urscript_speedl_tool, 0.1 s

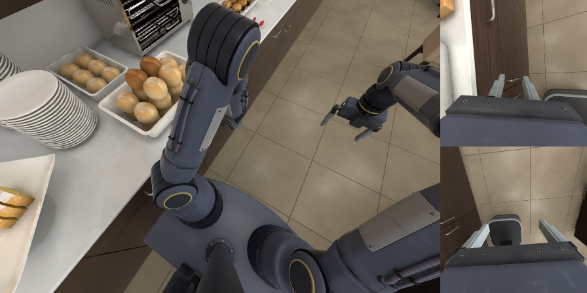R 429 502 321, 0 100 0, 85 0 -53, 110. L 24 646 475, -11 86 50, 69 43 -59, 39. Camera 771, 0 89 45, 100 0 0

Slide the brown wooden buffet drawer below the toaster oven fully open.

speedl(in_tool([-0.024, 0.128, -0.030, 0.00, 0.00, 0.00]), a=5) # right
rq_move(0) # right
speedl(in_tool([0.100, 0.000, 0.103, 0.54, 0.46, 0.32]), a=5) # left
rq_move(165) # left
